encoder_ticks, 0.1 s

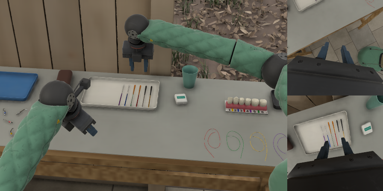R joints 86 51 -79 73 -109 93 76, 953 -546 149, 14 -21 -97, -83 -55 0, 40. L joints 81 24 -69 98 -92 76 -25, 790 -121 218, 9 -51 -85, -99 7 -14, 40. Torso joints 572. Camera 27 538 1069, 51 -62 -59, -77 -64 0
3027,2633,1153,2879,804,3110,2916,40,2971,2320,1257,3163,1004,2917,1768,40,572

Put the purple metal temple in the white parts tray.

done
